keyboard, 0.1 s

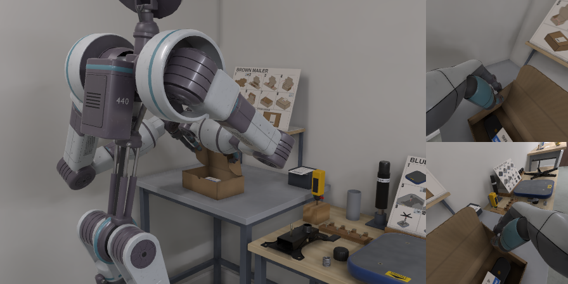R 78 458 1874, 25 74 63, 88 9 -46, 0, tips 25 48 153, 31 69 156, 6 64 153. L -76 458 2046, 65 74 17, 35 -9 -93, 0, tips 26 -48 153, 35 -68 156, 6 -63 153. Base. Camera 637, 0 21 98, 100 0 0

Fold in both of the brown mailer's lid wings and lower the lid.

-
